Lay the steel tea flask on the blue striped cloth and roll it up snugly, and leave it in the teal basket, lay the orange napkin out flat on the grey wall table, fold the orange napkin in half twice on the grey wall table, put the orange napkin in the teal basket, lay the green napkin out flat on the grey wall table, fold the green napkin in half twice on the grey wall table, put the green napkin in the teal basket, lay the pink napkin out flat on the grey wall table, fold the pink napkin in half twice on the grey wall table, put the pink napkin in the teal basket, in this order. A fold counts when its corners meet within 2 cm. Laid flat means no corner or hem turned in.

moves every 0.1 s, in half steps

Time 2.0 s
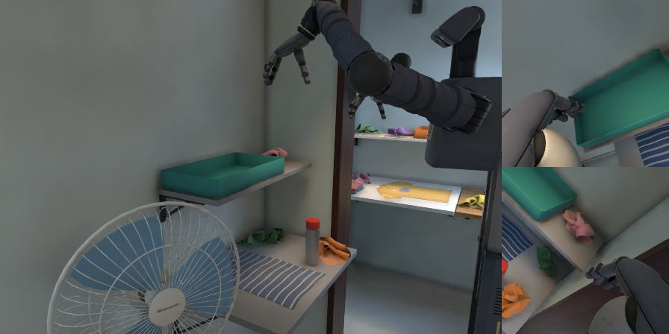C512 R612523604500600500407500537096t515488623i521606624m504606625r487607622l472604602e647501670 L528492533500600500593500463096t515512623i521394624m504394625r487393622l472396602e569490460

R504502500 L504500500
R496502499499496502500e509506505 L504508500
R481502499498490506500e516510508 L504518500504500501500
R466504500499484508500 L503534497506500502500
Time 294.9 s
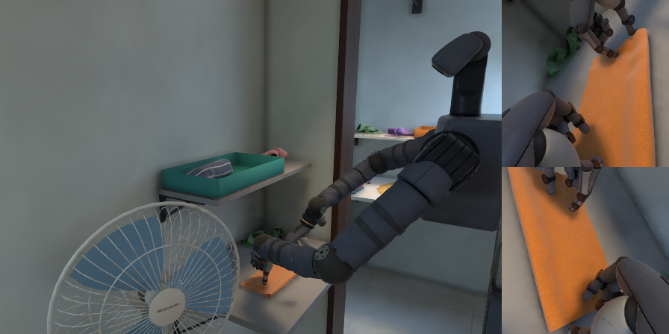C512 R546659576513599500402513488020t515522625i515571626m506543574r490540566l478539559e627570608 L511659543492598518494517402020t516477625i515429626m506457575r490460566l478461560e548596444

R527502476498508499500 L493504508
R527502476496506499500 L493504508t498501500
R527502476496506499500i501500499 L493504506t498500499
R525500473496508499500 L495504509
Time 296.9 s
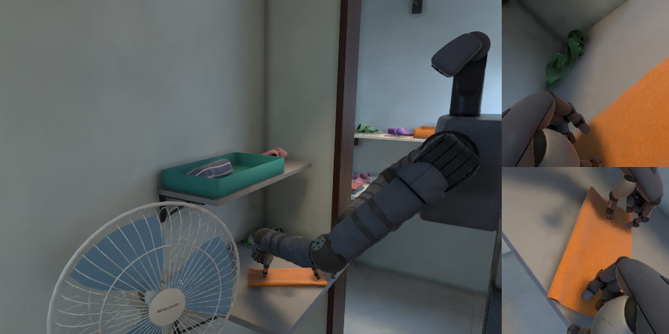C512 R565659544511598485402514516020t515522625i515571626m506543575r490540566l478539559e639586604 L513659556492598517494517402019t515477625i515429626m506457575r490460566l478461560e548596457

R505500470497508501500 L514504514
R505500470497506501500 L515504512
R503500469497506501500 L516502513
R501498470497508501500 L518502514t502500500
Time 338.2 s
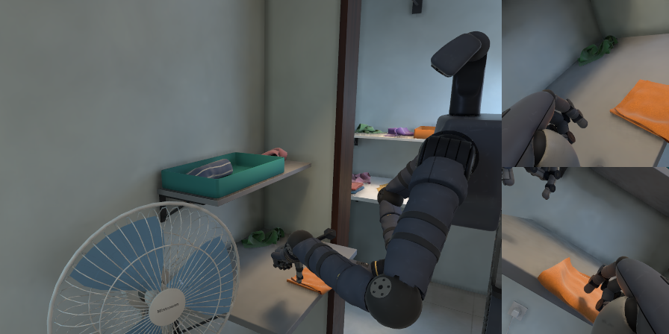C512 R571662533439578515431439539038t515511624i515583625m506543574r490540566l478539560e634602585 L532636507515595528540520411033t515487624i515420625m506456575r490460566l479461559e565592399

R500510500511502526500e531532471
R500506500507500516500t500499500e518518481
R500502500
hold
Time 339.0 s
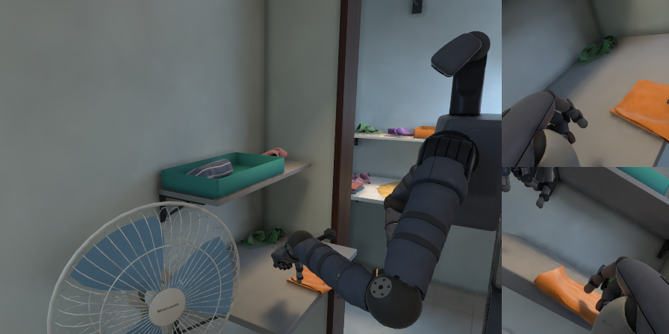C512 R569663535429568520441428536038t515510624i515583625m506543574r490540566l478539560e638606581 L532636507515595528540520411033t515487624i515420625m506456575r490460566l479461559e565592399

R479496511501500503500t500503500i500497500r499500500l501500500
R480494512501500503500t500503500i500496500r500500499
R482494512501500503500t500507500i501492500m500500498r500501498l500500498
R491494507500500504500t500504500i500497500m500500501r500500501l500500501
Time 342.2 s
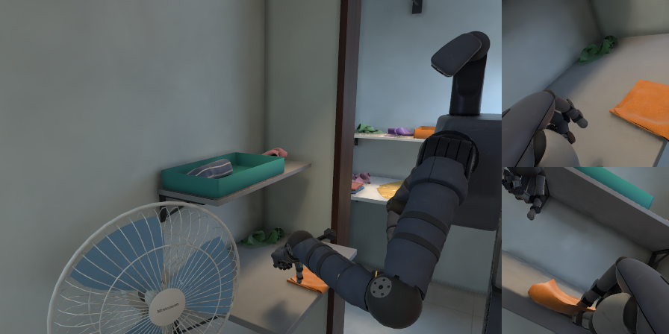C512 R567659536422557524451419533000t515539625i517554626m507543573r490540565l479539559e640608579 L532636507515595528540520411033t515487624i515420625m506456575r490460566l479461559e565592399

Rt502515495i503484495m500500497
Rm500500497r500500497l501500497
Rm500500497r500500497
Rt501517494m500500497r500500497l500500498
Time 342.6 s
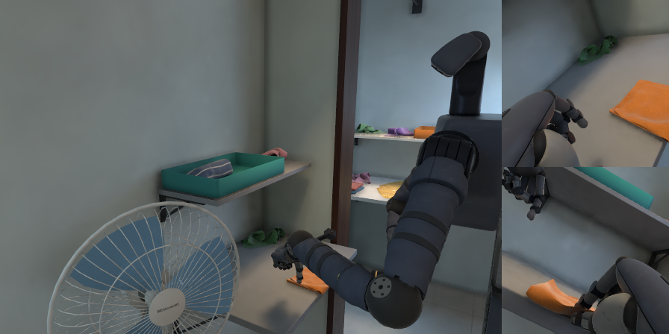C512 R567659536422557524451419533000t516538626i518552626m507543569r491540562l480539556e640608579 L532636507515595528540520411033t515487624i515420625m506456575r490460566l479461559e565592399

Rm500500497r500500497l500500498
R497488501m500500497r500500497l500500498
R492472505m500500497l500501498
R485450511501502496500m500500497r499501498l500501498
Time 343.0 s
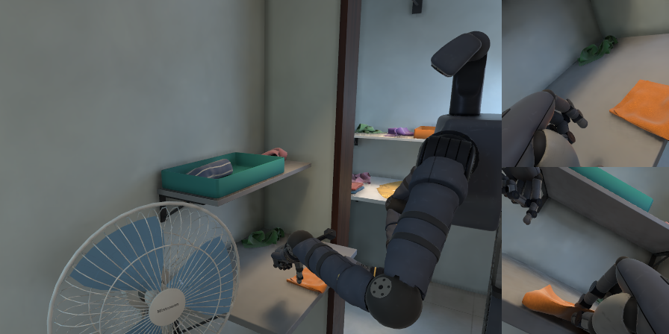C512 R566655537422558524451419533000t516538626i518552626m507544566r491540558l479540553e639607580 L532636507515595528540520411033t515487624i515420625m506456575r490460566l479461559e565592399

R481432516500504494500
R474424522500504494500m500501498l500501499e485466544
R468424526501502492500r500501499l500501499e480460546
R468424528501500492500m500501499e483458543
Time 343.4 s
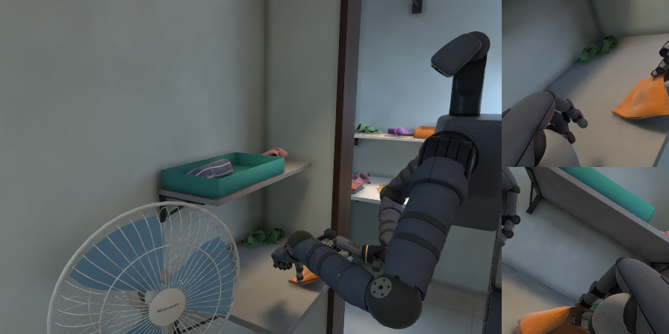C512 R560638542426562526446423533000t516538626i518552626m507544563r490541557l478541552e636600589 L532636507515595528540520411033t515487624i515420625m506456575r490460566l479461559e565592399

R469424531501500492500r500501499l500501499e487458540
R471424530501502492500r500501499e488460536
R475422525500502494500e488462532
R479420522500502494500r500502499e487462529
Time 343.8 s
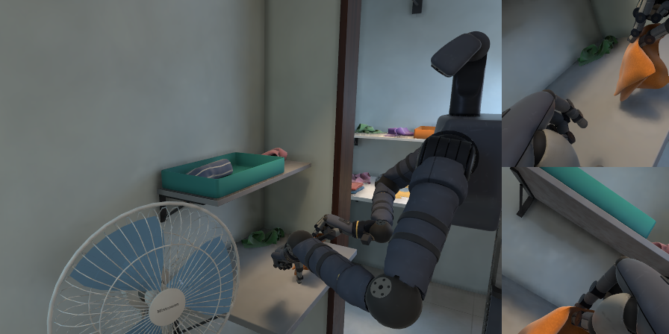C512 R554621548430566527442426534000t516538626i518552626m507545563r490542556l478542551e634590598 L532636507515595528540520411033t515487624i515420625m506456575r490460566l479461559e565592399

R479418522500504494500e486462525
R481418521500504494500e485462522
R485418518500502494500e484462519
R488416515500502496500e485462518
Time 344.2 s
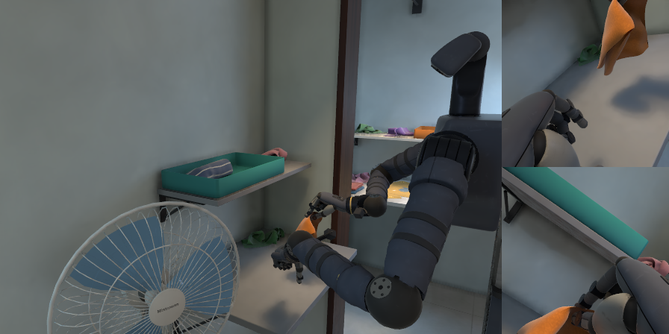C512 R550603552435570529439429535000t516538626i518552626m507545563r490543555l478542551e630582603 L532636507515595528540520411033t515487624i515420625m506456575r490460566l479461559e565592399

R490416513499502497500e483462515
R494416510501502498500e482462514
R495416509501502498500e479462511
R493414508499502497500e479460509
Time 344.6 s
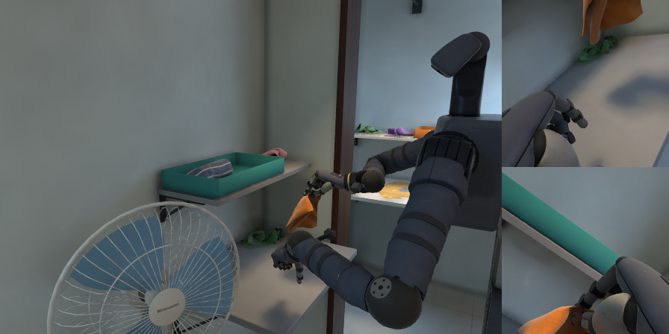C512 R549585554436571529438430536000t516538626i518552626m507545563r490543555l478542551e626573606 L532636507515595528540520411033t515487624i515420625m506456575r490460566l479461559e565592399

R493414508e478458507
R493416508501500496500e478456507
R493416508501500496500e479456505
R492414510501502498500e478454502
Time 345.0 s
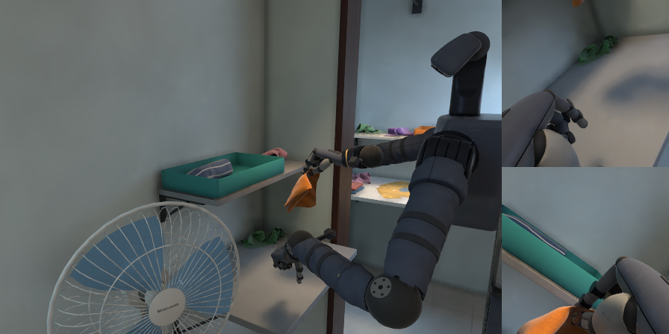C512 R547566556438573530437432536000t516538626i518552626m507545563r490543555l478542551e622564608 L532636507515595528540520411033t515487624i515420625m506456575r490460566l479461559e565592399

R489414511501502498500e478452502
R487416510500502496500e477450499
R487416512500502496500e482448502
R484416513501500496500
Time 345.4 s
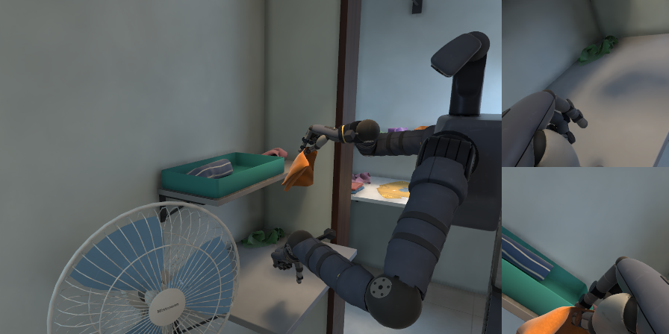C512 R544547559441575531435433537000t516538626i518552626m507545563r490543555l478542551e617552608 L532636507515595528540520411033t515487624i515420625m506456575r490460566l479461559e565592399

R481418516501500496500
R472426523500502496500
R460434532500502496500
R449446538499502497500e497466501
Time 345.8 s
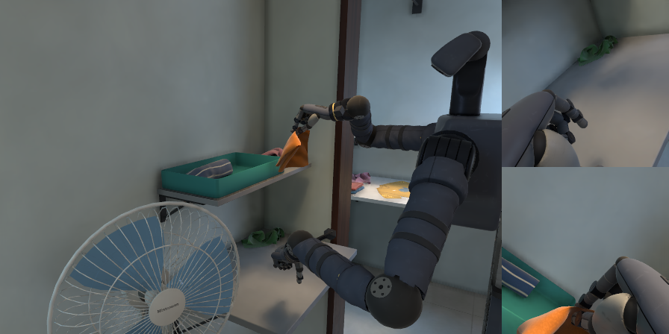C512 R537531565444577531433436537000t516538626i518552626m507545563r490543555l478542551e614543607 L532636507515595528540520411033t515487624i515420625m506456575r490460566l479461559e565591399

R442456544499502497500
R437470546499502497500
R432484547498502499500
R430498548498502499500
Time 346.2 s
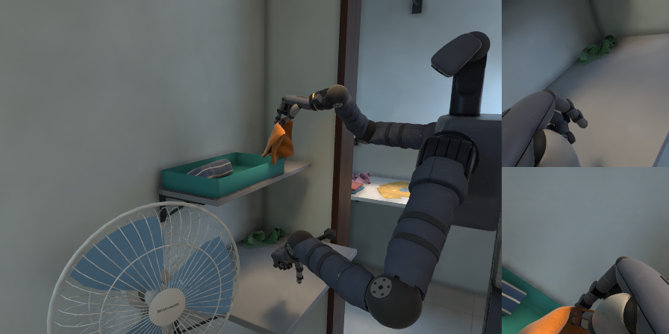C512 R523526575447579531432438539000t516538626i518552626m507545563r490543555l478542551e613539606 L532636507515595528540520411033t515487624i515420625m506456575r490460566l479461559e565592399

R430510548499502497500e493500495
R432522547
R433530545498502499500
R445534537
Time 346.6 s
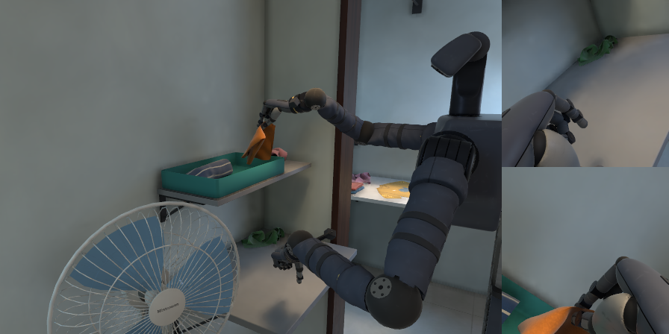C512 R508530585449581530431441542000t516538626i518552626m507545563r490543556l478542551e610540604 L532636507515595528540520411033t515487624i515420625m506456575r490460566l479461559e565592399

R460532525500500500500
R477522515
R491510507
hold
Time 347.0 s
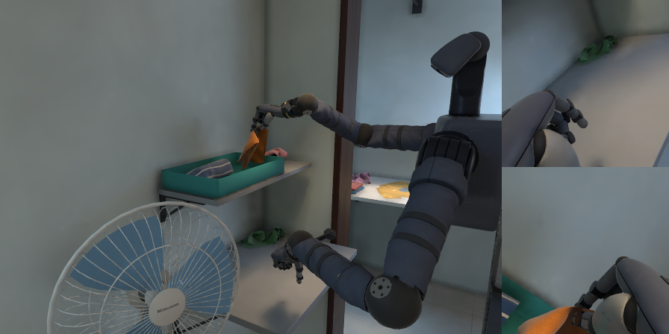C512 R503534588449580530431441541000t516538626i518552626m507545563r490543556l478542551e609542602 L532636507515595528540520411033t515487624i515420625m506456575r490460566l479461559e565592399

hold
hold
hold
hold
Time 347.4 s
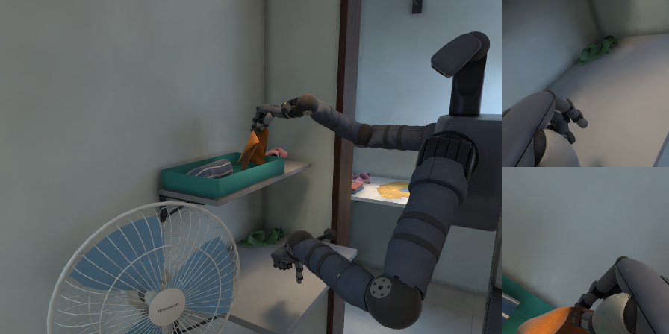C512 R503534588449580530431440541000t516538626i518552626m507545563r490543556l478542551e609542602 L532636507515595528540520411033t515487624i515420625m506456575r490460566l479461559e565592399

hold
hold
hold
hold
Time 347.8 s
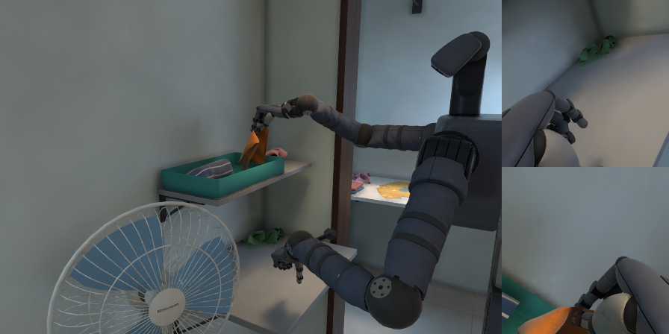C512 R503534588449580530431440541000t516538626i518552626m507545563r490543556l478542551e609542602 L532636507515595528540520411033t515487624i515420625m506456575r490460566l479461559e565592399

hold
hold
hold
hold
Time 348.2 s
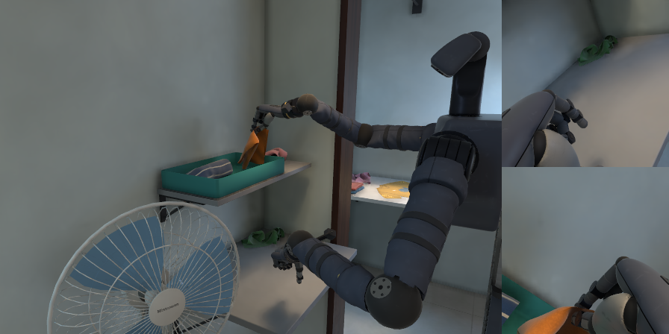C512 R503534588449580530431440541000t516538626i519552626m507545563r490543556l478542551e609542602 L532636507515595528540520411033t515487624i515420625m506456575r490460566l479461559e565592399

hold
hold
hold
hold
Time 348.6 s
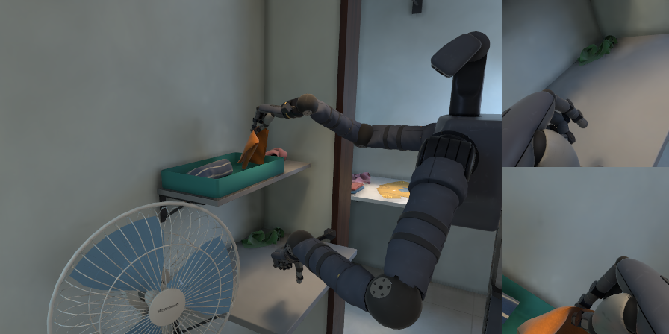C512 R503534588449580530431440541000t516538626i518552626m507545563r490543556l478542551e609542602 L532636507515595528540520411033t515487624i515420625m506456575r490460566l479461559e565592399

hold
R497500503
R488500508
R480502512501500503500
R475504514503500503500
